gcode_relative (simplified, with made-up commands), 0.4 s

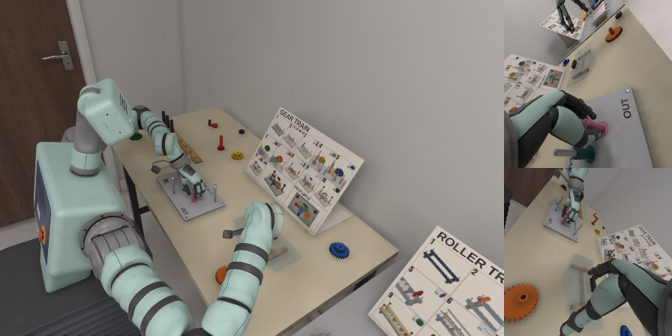R 435 -299 127, 0 0 -100, 57 82 0, 81, tips 13 -10 103, 18 89 104, 3 90 105. L 417 39 46, 1 4 -100, -59 81 3, 16, tips 13 -25 104, 20 -53 105, 4 -54 105. Base. Camera 58 -768 807, 49 65 -59, 82 -56 7

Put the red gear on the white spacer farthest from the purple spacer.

T2 G91 G1 X0.1 Y0.2 Z12.2 A0.0 B0.0 C0.0 S20.7
T2 M100 (middle) 1.0 0.2 0.0
